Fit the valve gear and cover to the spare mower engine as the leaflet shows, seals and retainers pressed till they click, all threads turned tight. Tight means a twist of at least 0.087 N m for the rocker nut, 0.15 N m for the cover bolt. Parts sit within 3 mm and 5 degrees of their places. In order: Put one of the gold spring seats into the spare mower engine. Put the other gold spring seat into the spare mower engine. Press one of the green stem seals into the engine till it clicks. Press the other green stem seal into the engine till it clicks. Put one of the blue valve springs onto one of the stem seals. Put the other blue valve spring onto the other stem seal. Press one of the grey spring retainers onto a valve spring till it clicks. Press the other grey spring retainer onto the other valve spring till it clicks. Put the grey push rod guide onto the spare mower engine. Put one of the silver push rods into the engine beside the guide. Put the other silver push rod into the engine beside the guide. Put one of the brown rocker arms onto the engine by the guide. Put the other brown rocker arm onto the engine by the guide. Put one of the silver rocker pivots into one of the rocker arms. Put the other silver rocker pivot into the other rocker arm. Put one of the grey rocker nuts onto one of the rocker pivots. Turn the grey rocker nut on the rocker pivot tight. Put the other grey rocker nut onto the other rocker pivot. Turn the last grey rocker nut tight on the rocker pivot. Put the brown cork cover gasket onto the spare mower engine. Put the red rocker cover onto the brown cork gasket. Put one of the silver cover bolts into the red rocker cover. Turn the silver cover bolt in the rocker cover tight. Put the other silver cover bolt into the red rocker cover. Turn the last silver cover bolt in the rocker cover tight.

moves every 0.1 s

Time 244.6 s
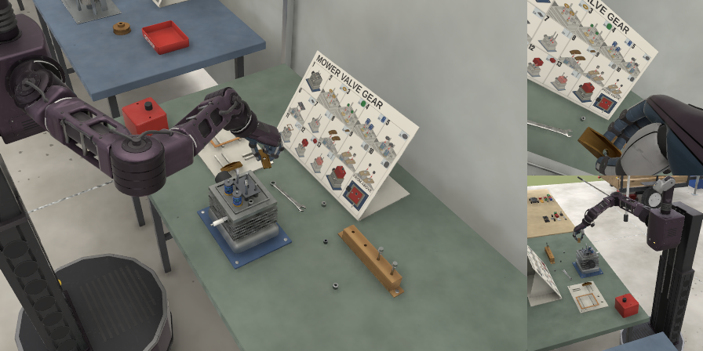C545 R501710478499600500596501527015t514526605i520553606m505552605r492536547l482535543e446655414

B502474481
B501485489
hold
hold
hold
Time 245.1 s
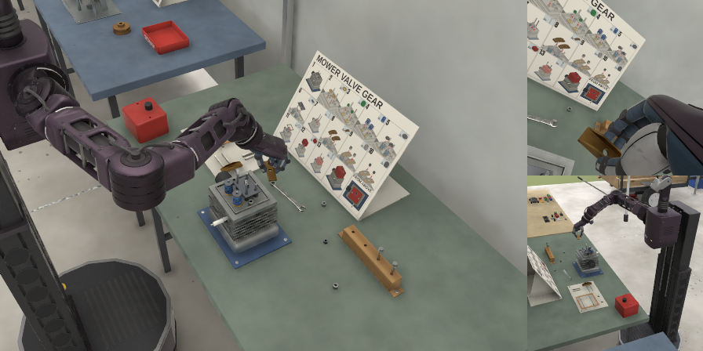C545 R505709468500600499597501524015t514526605i520553606m505552605r492536547l482535543e448655405

hold
hold
Rt500513496m500495498
hold
hold
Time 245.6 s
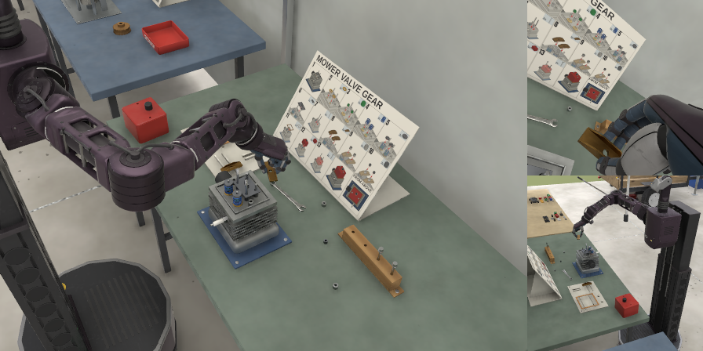C545 R505710467499600500597501524015t513526605i520553606m505553605r492536547l482535543e447655404

R496498503500494500500
R493497504500487500500
R490497506500480500500
R488498507500475499500
R487499508500471499500
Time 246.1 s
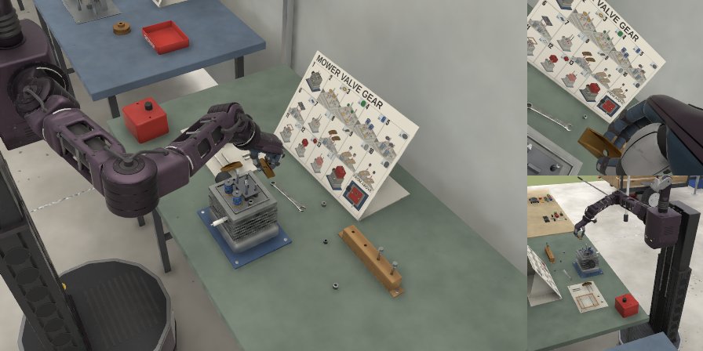C545 R501709470500600499586500550015t513526605i520553606m505553605r492536547l482535543e445657402

R486500509500468499500
R487501509500468500500
R487501508500468500500
R487502508500468499500
R487502508501467499500
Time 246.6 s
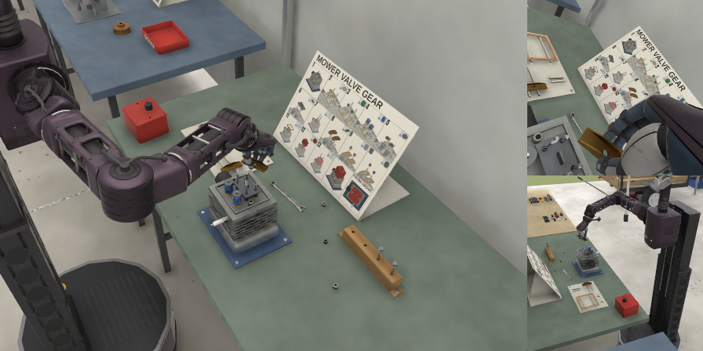C545 R495710473502600500548499588015t513526605i520553606m505553605r492536547l482535543e444658401

R487503508501467499500
R487503508500467499500
R487504508500467499500
R487504508500467500500e512494513
R487505508501468500500e514492515
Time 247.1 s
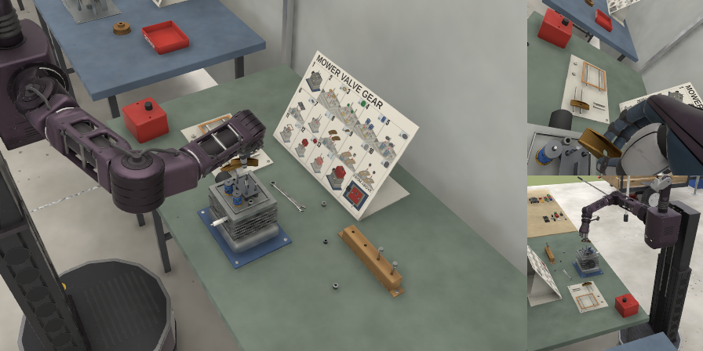C545 R489712477502600502494498600015t513526605i520553606m505553605r492536547l482535543e448657405

R488506508501468500500e514495515
R490507506501470500500e514498516
R491508505500473500500
R494508504500480499500
R495509503500486500500
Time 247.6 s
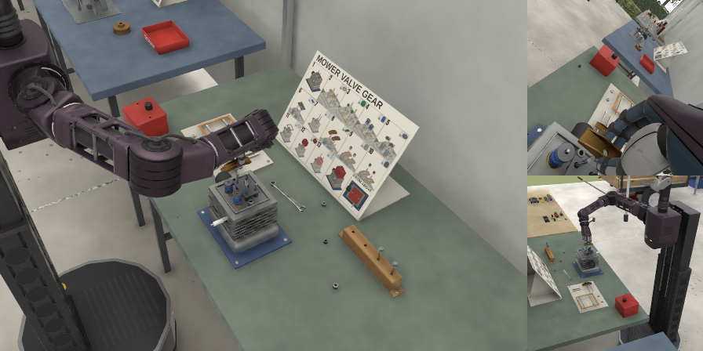C545 R485715480501600504452497588015t513526605i520553606m505553605r492536547l482535543e454655412

R497506502500492500500
hold
hold
hold
R499500500499501499500
R500502500
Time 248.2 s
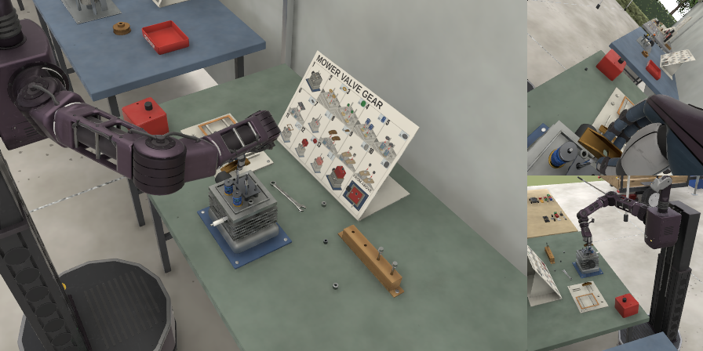C545 R485717480501600503448498586015t513526605i520553606m505553605r492536547l482535543e455656414

R500505500
R500507500
R499507500
R499505501
R499503501
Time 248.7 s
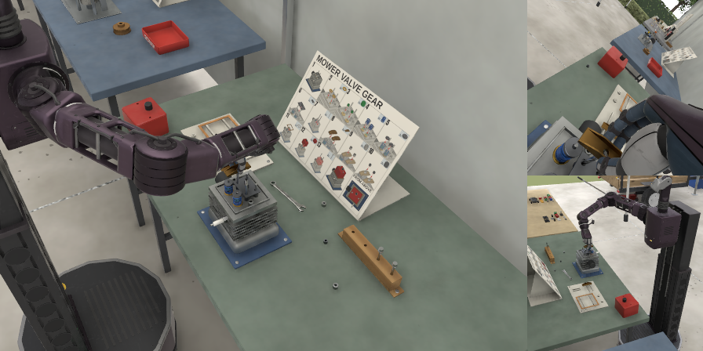C545 R485720479501600503449498586015t513526605i520553606m505553605r492536547l482535543e456657414

R499502501
hold
hold
R499500500
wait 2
R499500501
R499501501
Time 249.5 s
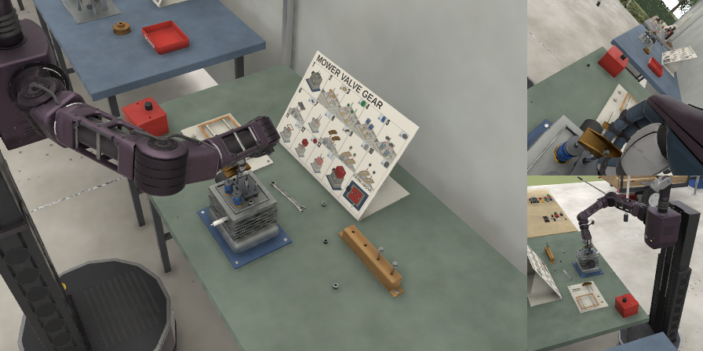C545 R485721479501600503449498586015t513526605i520553606m505553605r492536547l482535543e456657414

R499505501
R498509500
R498510500
R499507501
R499505501
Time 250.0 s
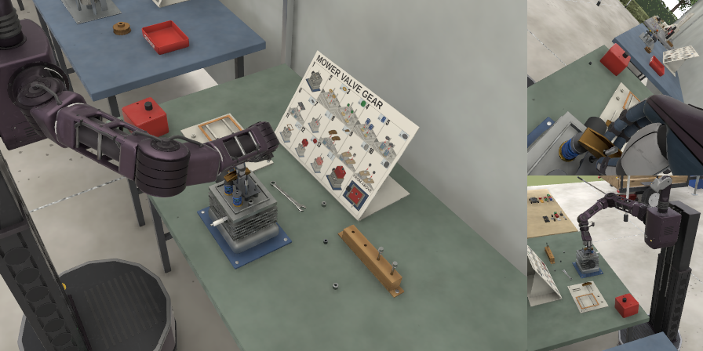C545 R485724479501600503449498586015t513526605i520553606m505553605r492536547l482535543e456658415

R499503501
hold
hold
Rt501510497i499495499m500496499
Rt500504499i500498499m500499499
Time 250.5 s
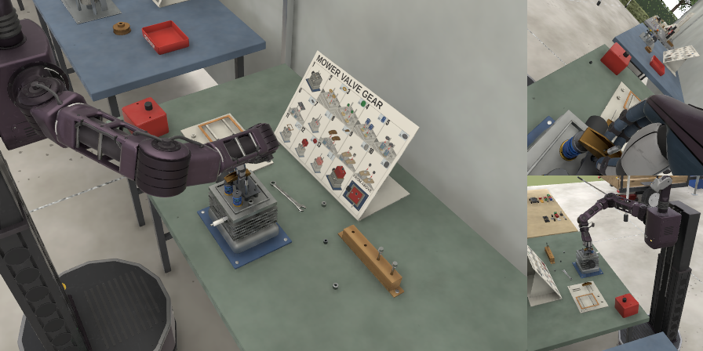C545 R485725479501600503449498586015t513526605i520553606m505553605r492536547l482535543e456658415

Rt500499500i500501500m500501500
Rt500497500i500503500m500503500
Rt500495500i500505500m500505500
hold
Rm500502500r500499501l500500501
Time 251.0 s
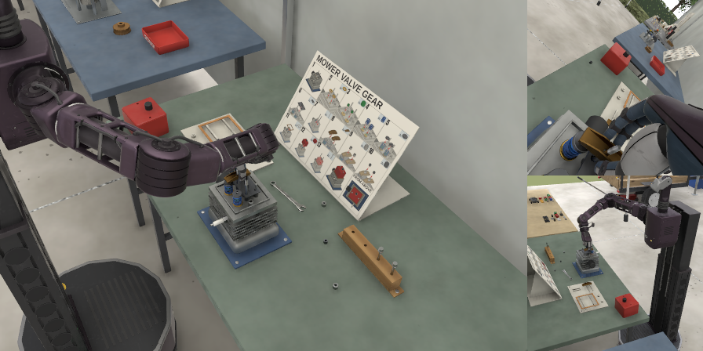C545 R485725479501600503449498586025t513521605i521558606m505558605r492536547l482535543e456658415

Rt500499500r500498505l500500503
Ri499500500r500499504l500499503
R499497501r500498504l501498505
R499495501r500499505l500499503
R499492501
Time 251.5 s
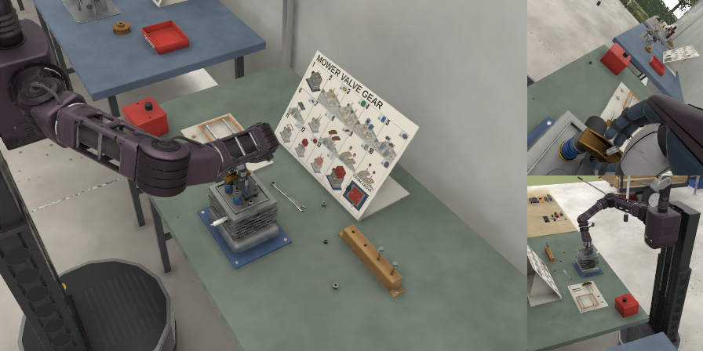C545 R485725479501600503449498586026t513520605i520558606m505558605r492534552l482533548e456658415

R499489500l500500501
R499486500l501499502
R499484500
R499488501
hold
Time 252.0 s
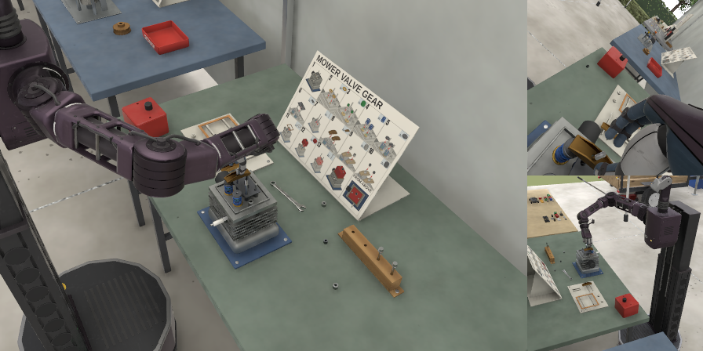C545 R485718479502600503449498586026t513520605i520558605m505558605r492534555l482532550e455657413

hold
hold
hold
R498493503500503500500t500498500i500502500m500503500
R498487506500508499500
R497484511500515499500m500502500e494493493
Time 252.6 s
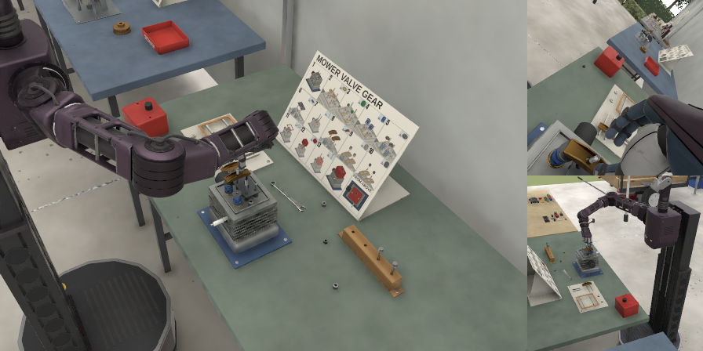C545 R485716480502600503453498588029t512519605i520560606m505560605r492534555l482532550e455656413

R496487515500522500500e493493492
R494490520500528500500
R493495523500532500500
R494498525500533500500
R494501525500533500500e502500502
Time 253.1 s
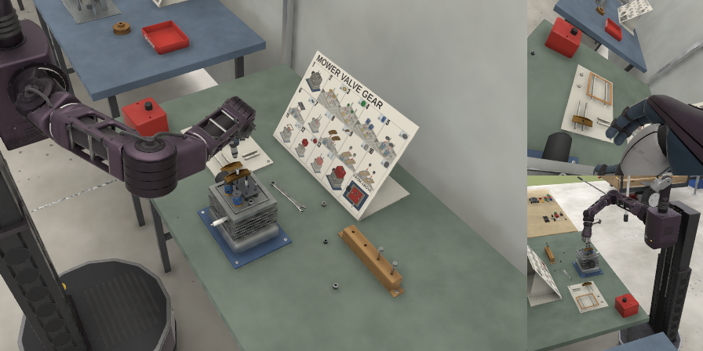C545 R483712488503600501491499600030t512518605i520560606m505561605r492534555l482532550e453653410

R493504526500534500500e505503505
R493507526501534500500
R493508525501534500500
R494509524501533500500
R495511524501534500500
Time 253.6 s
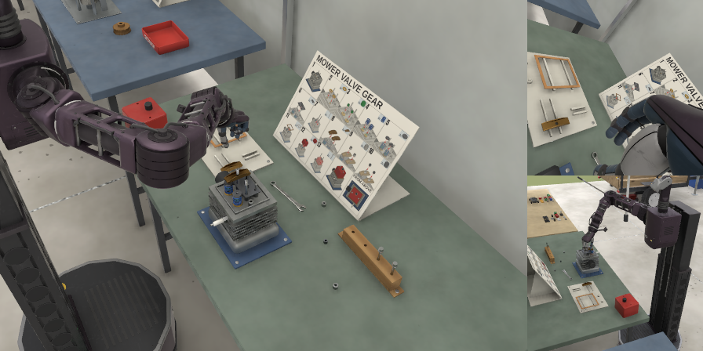C545 R479716501502600499550500587030t512518605i520560606m505561605r492534555l482532550e458654417

R495512524501534500500
R495513523501534500500
R495515522501534500500e520504544
R495517520501534500500e517503550
R495518519501534500500e515497554
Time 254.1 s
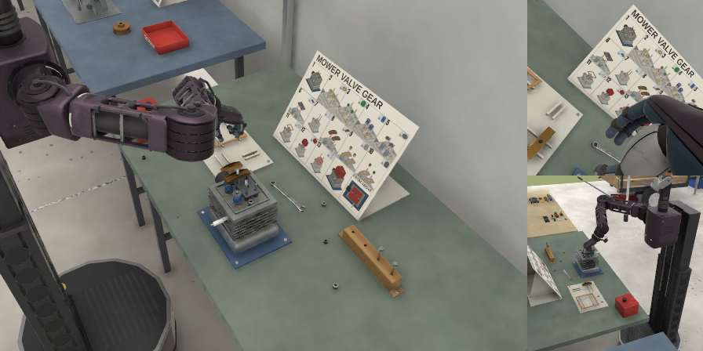C545 R477723512501600499589500546030t512518605i520560606m505561605r492534555l482532550e467657438

R496519518500534500500e511495559
R496518517500534500500e507487562
R496520515500533499500e501486564
R496520514500533499500e496486563
R497521512500533499500e492493559
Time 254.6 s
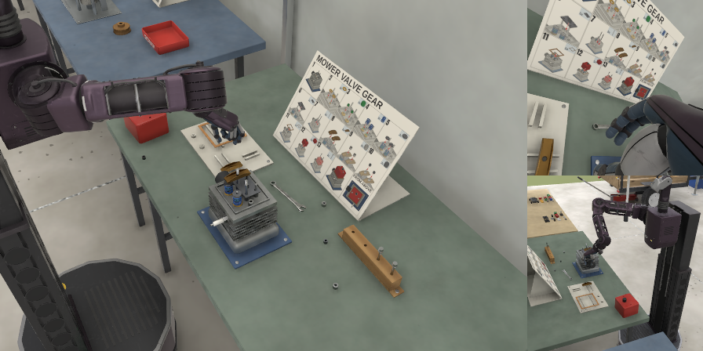C545 R476733519501600499600499491030t512518605i520560606m505561605r492534555l482532550e469652468

R497522511501533500500e490501551
R497523510501534500500e489507545
R497523509501533500500e489513538
R497523507500532500500e489517533
R498523505500531500500e490518526
